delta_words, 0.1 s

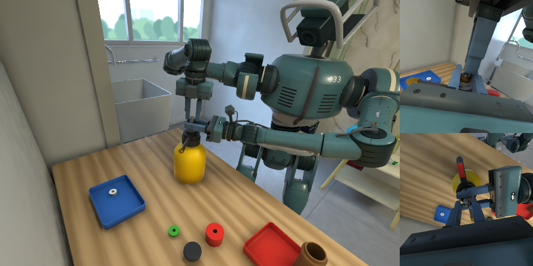R -5 271 588, -1 100 0, 97 1 -24, 24. L -14 300 587, -97 0 25, 25 0 97, 23. Base. Camera 534, 4 50 87, 100 -7 0

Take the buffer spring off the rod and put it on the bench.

R down 1 tipaway 0 close 4 L right 0 tipaway 0 close 6 B500500500
